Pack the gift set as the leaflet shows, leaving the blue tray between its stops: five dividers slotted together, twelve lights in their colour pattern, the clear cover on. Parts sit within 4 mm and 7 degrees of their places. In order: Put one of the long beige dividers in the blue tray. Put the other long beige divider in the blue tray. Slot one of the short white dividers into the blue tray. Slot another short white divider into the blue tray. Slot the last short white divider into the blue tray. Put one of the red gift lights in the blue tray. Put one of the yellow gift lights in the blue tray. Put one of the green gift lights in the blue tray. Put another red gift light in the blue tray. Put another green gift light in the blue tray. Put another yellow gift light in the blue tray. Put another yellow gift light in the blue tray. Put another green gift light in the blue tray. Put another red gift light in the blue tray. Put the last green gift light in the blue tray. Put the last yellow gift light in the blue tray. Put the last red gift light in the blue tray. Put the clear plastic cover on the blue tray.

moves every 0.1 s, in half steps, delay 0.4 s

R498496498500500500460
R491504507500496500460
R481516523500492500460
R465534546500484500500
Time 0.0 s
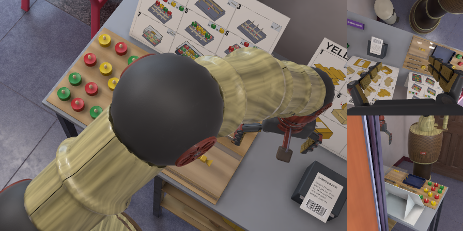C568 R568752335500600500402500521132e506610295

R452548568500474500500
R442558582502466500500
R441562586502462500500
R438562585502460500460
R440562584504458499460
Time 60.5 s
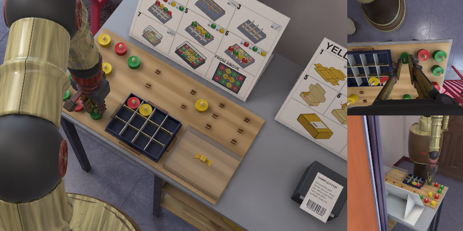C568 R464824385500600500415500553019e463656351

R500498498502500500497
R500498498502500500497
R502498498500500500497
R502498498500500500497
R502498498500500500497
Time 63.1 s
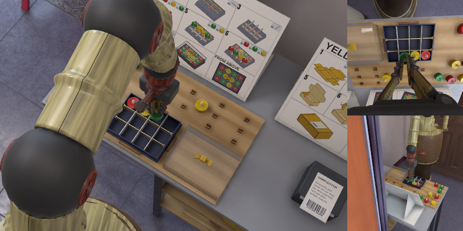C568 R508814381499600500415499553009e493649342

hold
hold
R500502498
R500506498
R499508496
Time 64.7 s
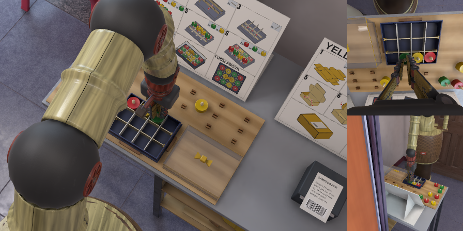C568 R508821381500600500415500553009e494655345

hold
hold
R500498498500500500510
R500498498500500500506
hold
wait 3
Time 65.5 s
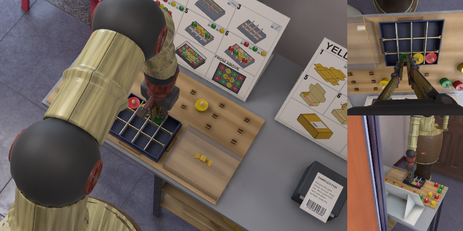C568 R508823381500600500415500553009e494656346

R500488498500500500505
R500470498
R486458502
R464456506
R436468508
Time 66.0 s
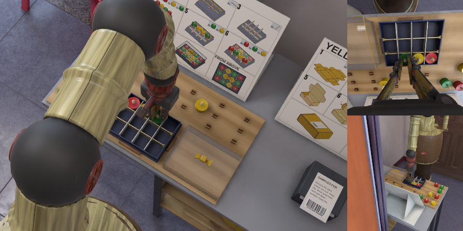C568 R508823381500600500415500553015e494656346

R411480514
R395492517
R389496515
R391498515
R393496517
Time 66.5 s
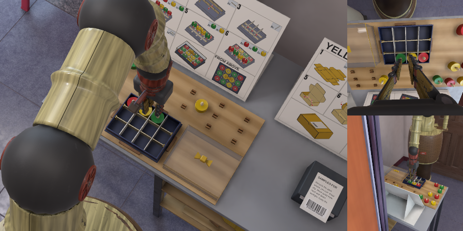C568 R502815382500600500415500553020e488649344

R393496517
R393496517
R401498516
R413500514
R436506508
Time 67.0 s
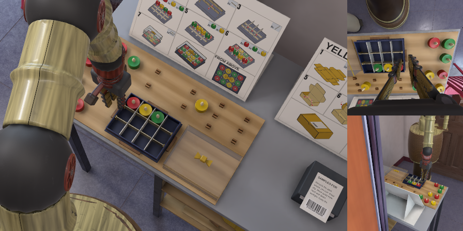C568 R475814386501600500415501553020e470648347

R462510504
R484512502
R496508501
hold
R502498498
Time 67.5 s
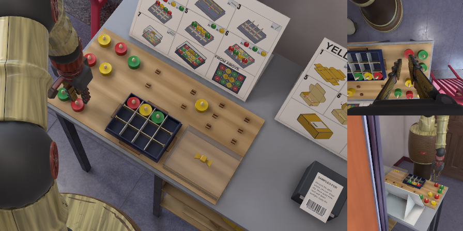C568 R452815390501600500415501553020e455650349

hold
hold
hold
R502512500
R502526500
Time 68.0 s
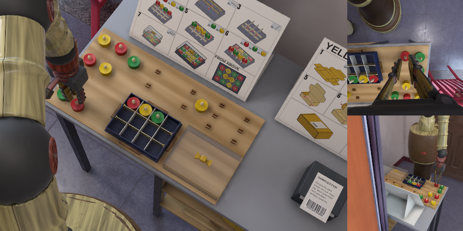C568 R450817391500600500415500553020e453652350

R502530500
R500520500500500502486
R500510498
R501504496
R502500498
hold
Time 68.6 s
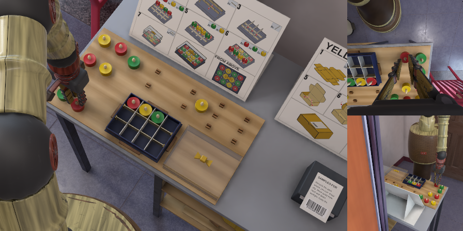C568 R450822391500600500415500553020e453656352

hold
hold
hold
R502496498500500500497
hold
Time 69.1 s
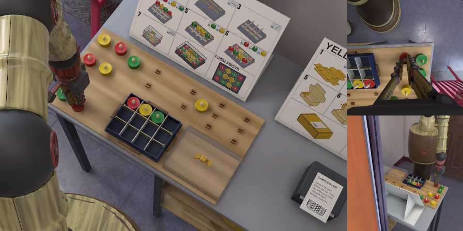C568 R450824391499600500415500553009e454657353

hold
R502478498
R506456497
R523440494
R546440485
R576452480
R596466477
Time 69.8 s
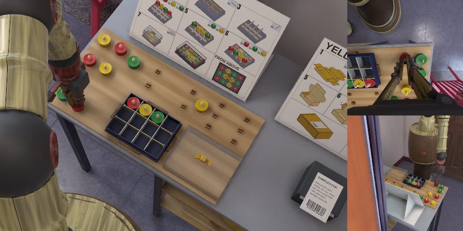C568 R450820391500600500415500553009e454654351

R607484473
R609492473
R609498471500500498500
R609498473
R609498471
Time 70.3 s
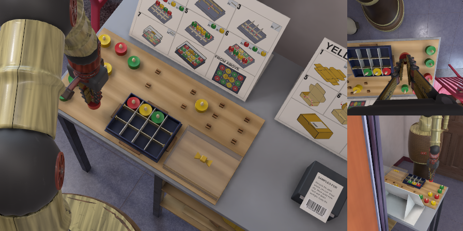C568 R466810387499600500415499553009e463646346

R611498470
R611498470
R609500473
R596508477
R578518480
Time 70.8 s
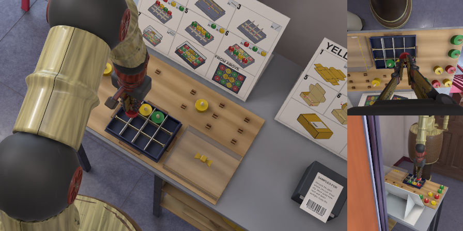C568 R493810381499600500415499553009e481645343

R546526487
R519526493
R502518500
R498508498
hold
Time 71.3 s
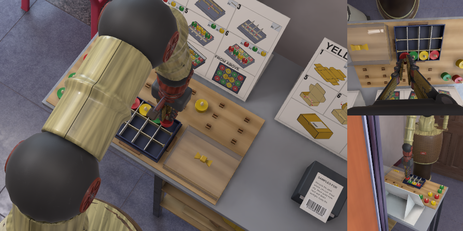C568 R516813375499600500415499553009e497647339

hold
hold
R500498498
R498502500
R498506500502502498500
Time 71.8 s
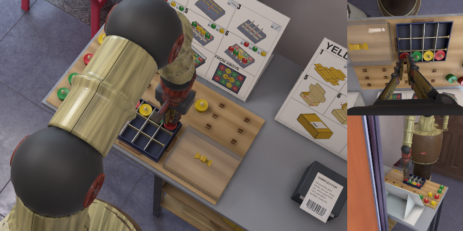C568 R517816375499600500415500553009e500651340

R498508498
R499508496
R500508498
R500508498
R500506498
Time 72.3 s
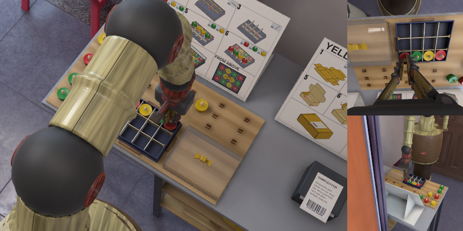C568 R517818375500600500416500554009e499651340

R500506498
R500506498
R498508498
R498508498
R498508498
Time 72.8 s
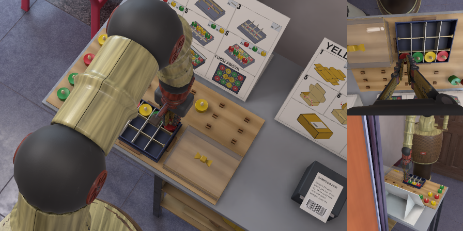C568 R517820375501600500416500554009e500653341

hold
hold
R500498498500498500506
hold
R500498498500500500500
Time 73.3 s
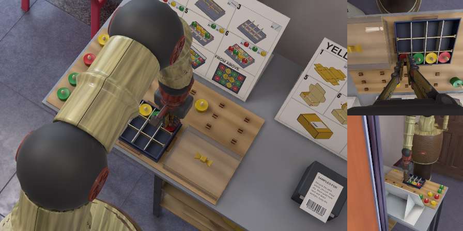C568 R517823375500600500416500554009e500656342

hold
hold
hold
R500494500500500500505
R500476500
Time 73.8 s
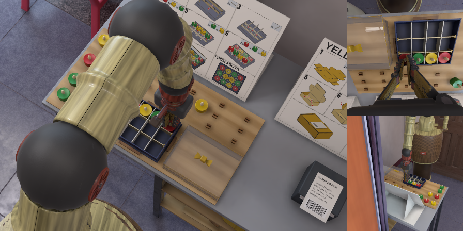C568 R517823375500600500415500553010e500656342

R497458507
R482452529
R466462554
R453476584
R445490602
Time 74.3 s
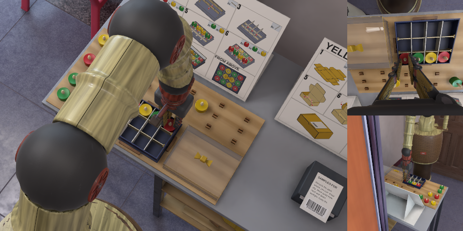C568 R517819376501600501415500553020e499653341

R440498607
R442498606
R442496604
R443494602
R447496598
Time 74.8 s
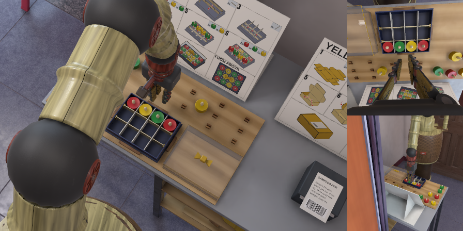C568 R508814393501600500416501553020e492652346

R453498586
R467506562
R481512535
R494512513
R500508500
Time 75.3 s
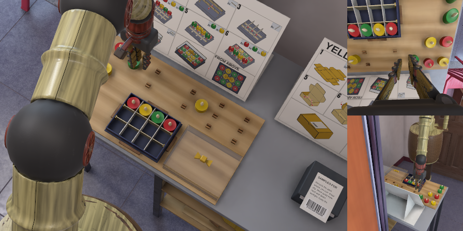C568 R494814419501600499416501554020e481660357

R502500498
hold
hold
hold
R504512497
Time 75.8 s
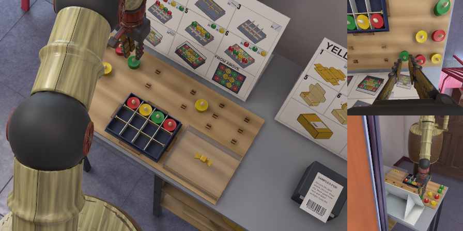C568 R490817427501600500415501553020e478666362

R506526497500500502500
R505530495
R504520497500500502487
R500510498
R500506498
hold
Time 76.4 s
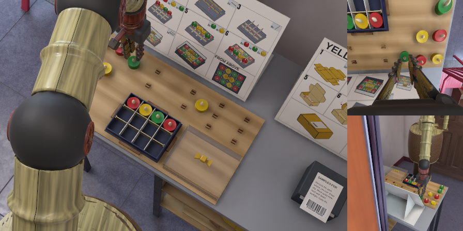C568 R490820427500600500415500553020e478668362

Re497518494
hold
hold
R501496496502500500497
R501498496500500500497
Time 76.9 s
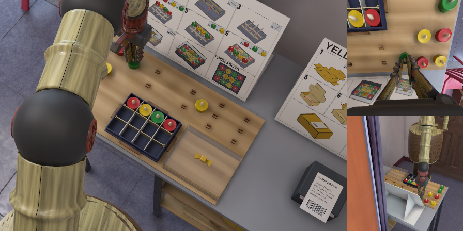C568 R490824427500600500415500553010e479671363

R501498496500500500497
R502496498500500500497
R502496498500500500497
R500496498500500500497
R500494498500500500497
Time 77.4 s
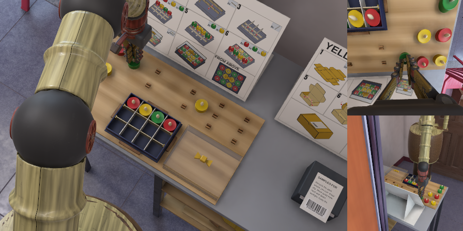C568 R490824427500600500415500553009e479672362

R500478498500500500497
R501458494500500500497
R501442480502500500497
R497440456500500500497
R492450426
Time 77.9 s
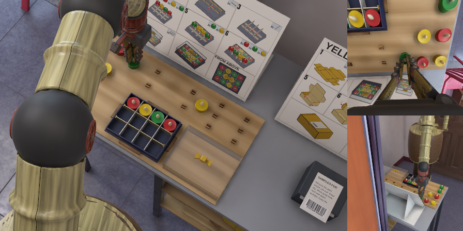C568 R490823427500600500415500553009e479672363

R489464407
R489482392
R489490392
R489498390
R489500394
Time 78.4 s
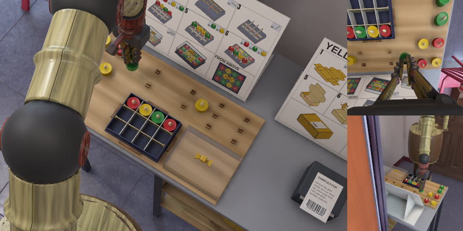C568 R489811417500600501415500553009e478659356

R492510408
R495518428
R497524456
R499522480
R501516494
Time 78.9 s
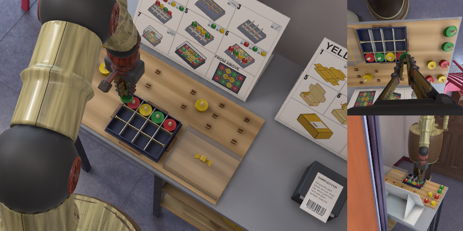C568 R486811390500600501415500553009e477648346

R502508498
R502500498
hold
hold
hold
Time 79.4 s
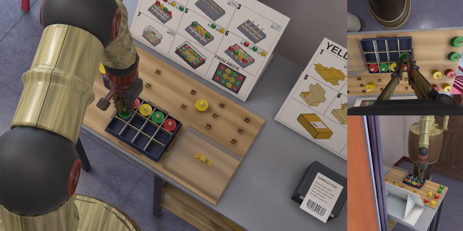C568 R485816383500600500415500553009e477650345

R500498498
R500502500500498500500
R500506500
R502508500
R502508498
R502506498
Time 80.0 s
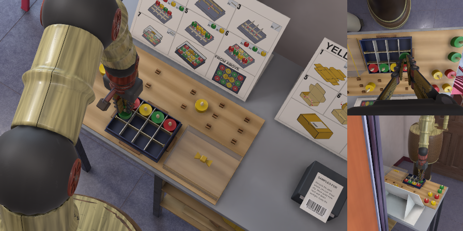C568 R485816383500600500415500553009e477650346

R502506498
R502506498
R501508496
R502508498
R500508498
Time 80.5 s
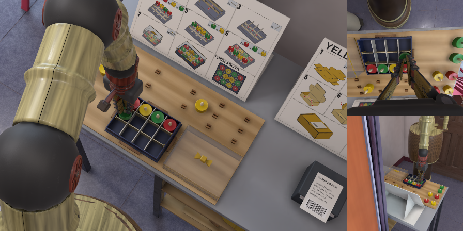C568 R485819383500600500415500553009e478653347

R500508498
R502506498
R502504498
hold
hold
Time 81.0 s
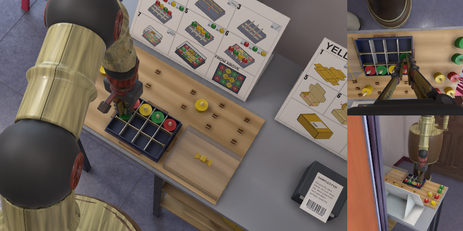C568 R485822383500600500415500553009e478654348

hold
R502496498500500500506
hold
hold
hold
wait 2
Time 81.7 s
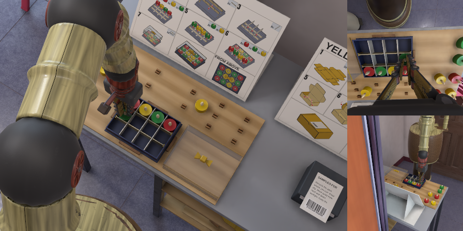C568 R485823383500600500415500553009e478656349

R500486498502500500505
R500468500
R494456513
R485456535
R474466565
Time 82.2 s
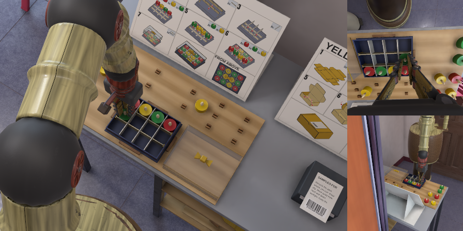C568 R485823383500600500415500553016e478655348

R463480587
R457494598
R456496604
R459496598
R463496587
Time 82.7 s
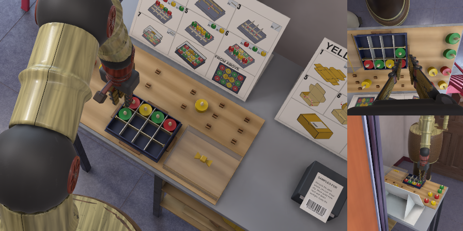C568 R482815390500600501415500553020e475650347

R472502563
R484510539
R492512515
R499508504
R500502500
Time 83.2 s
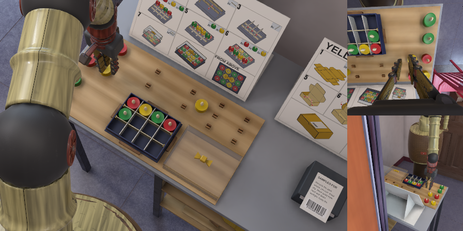C568 R471814415501600500415501553020e467658356

hold
R502498498
hold
hold
R502512498
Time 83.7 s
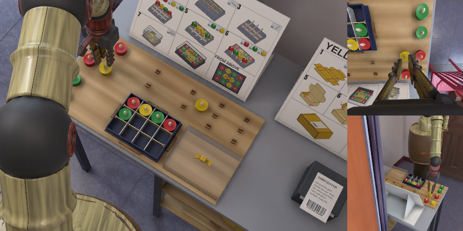C568 R469817420500600500415500553020e466662359

R503524495500502502500
R503530495
R502520500500500500487
R500512498
R499504496500500500500
R502498498
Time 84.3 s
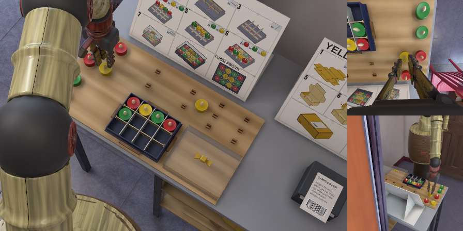C568 R469820420500600500415500553020e466664360

hold
hold
hold
hold
R500496498500500500496
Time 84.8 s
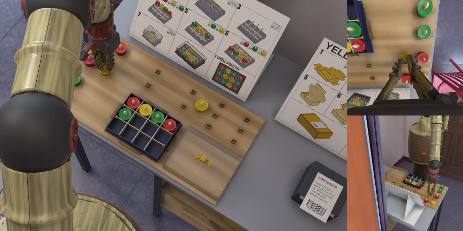C568 R469823420500600500415500553013e466667361

hold
hold
hold
R504476497
R505454493
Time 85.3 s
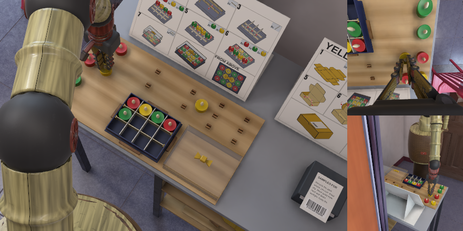C568 R469823420500600500415500553009e466667361

R515438477
R527440451e515452467
R541452427e524454460
R552468409
R559486398
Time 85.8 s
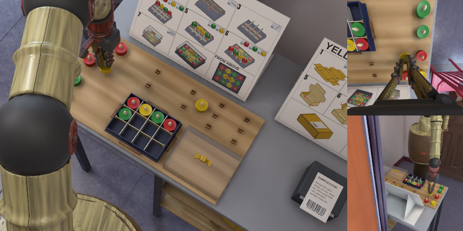C568 R469818420500600500415500553009e466664360

R561496397
R559498398
R557498402
R550506409
R542518422
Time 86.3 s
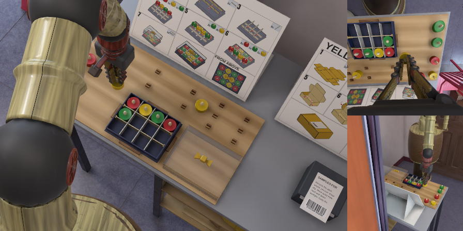C568 R481810400499600501415499553009e472651349

R527524451
R513526478
R503518495
R500510498
hold
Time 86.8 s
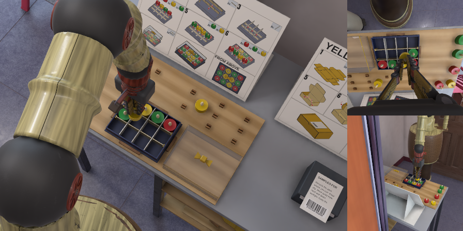C568 R493813378499600500415499553009e482647341

R499496496502500500500
hold
hold
hold
R502500500
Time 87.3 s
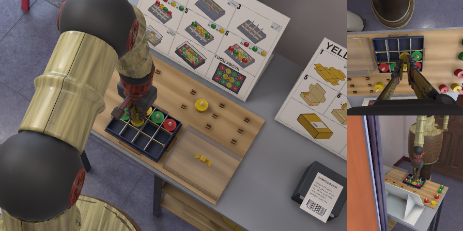C568 R494816377500600500415500553009e484650342

R502504500
R500508498
R500508498
R500506498
R502506498
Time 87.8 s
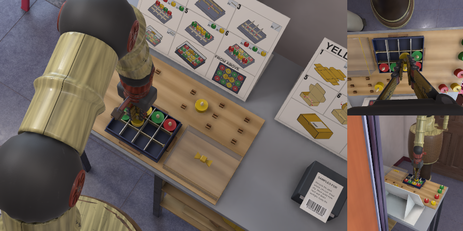C568 R494817377500600500415500553009e484650342

R502508498
R502508498
R500508498
R500506498
R500506498
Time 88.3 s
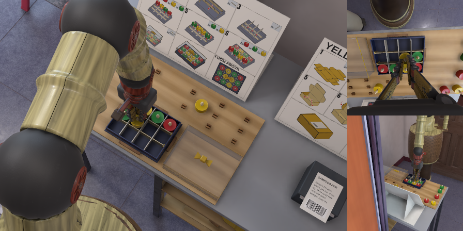C568 R494819377500600500415500553009e484652343

R502506498
R501506496
hold
R500498498
hold
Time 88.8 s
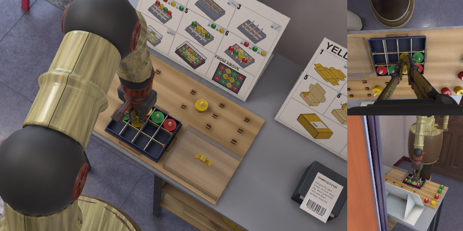C568 R494822377500600500415500553009e484654344

hold
R500498498500500500510
R500498498500500500506
hold
hold
hold
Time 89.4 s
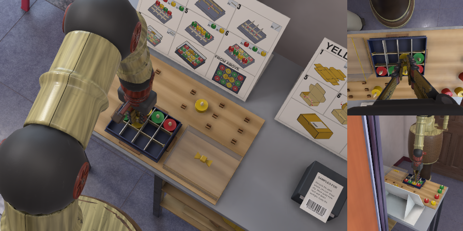C568 R494823377500600500415500553009e484655345

hold
R502486500500500500505
R502470500
R515456504
R535456507
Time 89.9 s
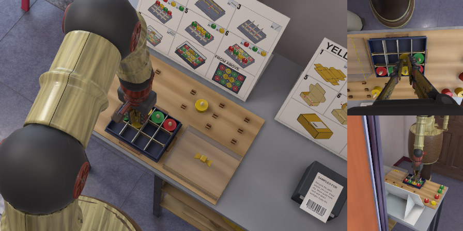C568 R494823377500600500415500553015e484655345

R563468516
R589482524
R604492532
R608498532
R606498530
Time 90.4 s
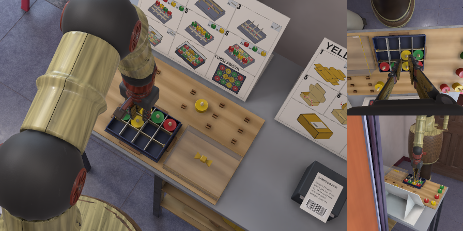C568 R497816378500600500415500553020e485650342

R604496528
R597496527
R585498525
R563506516
R538510510
